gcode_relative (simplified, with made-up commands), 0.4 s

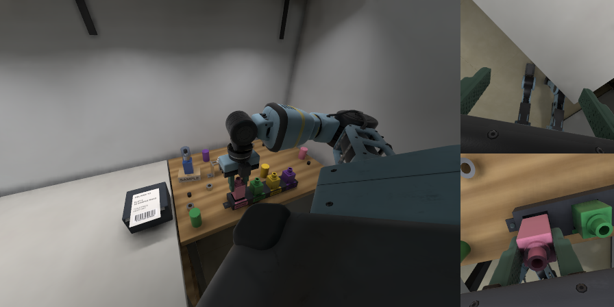R 356 -391 83, 1 -1 -100, -57 -82 0, 36. L 442 134 272, 0 0 -100, 0 -100 0, 110. Head -57 34. Camera 184 -74 457, 45 -69 -57, -84 -54 0

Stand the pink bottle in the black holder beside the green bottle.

T1 G91 G1 X-0.7 Y0.5 Z-9.0 A0.0 B0.0 C0.0 S0.0
